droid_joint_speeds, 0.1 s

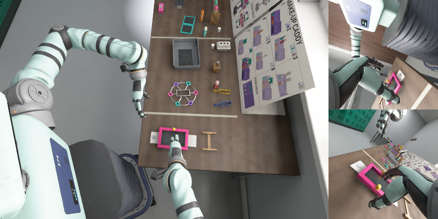R joints 76 50 -90 115 -157 32 -135, 429 5 35, 4 22 -97, 48 85 22, 65, tips 13 0 105, 20 78 105, 6 78 105. L joints 37 73 -32 116 146 -77 -73, 387 187 127, 16 -38 -91, 52 82 -25, 81, tips 12 8 104, 17 -87 105, 3 -87 105. Torso joints 201. Base. Camera 362 -134 850, 11 35 -93, 92 -39 -4

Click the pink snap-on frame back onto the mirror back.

[0.18, -0.04, -0.01, 0.10, 0.00, 0.30, -0.01, 0.19, 0.000, 0.000, 0.000, 0.000, 0.000, 0.000, 0.000, 0.000, 0.000, 0.00, 0.00, 0.00, 0.00, 0.00, 0.00, 0.00, 0.00, 0.000, 0.000, 0.000, 0.000, 0.000, 0.000, 0.000, 0.000, 0.000, 0.000, 0.000, 0.000, 0.00]
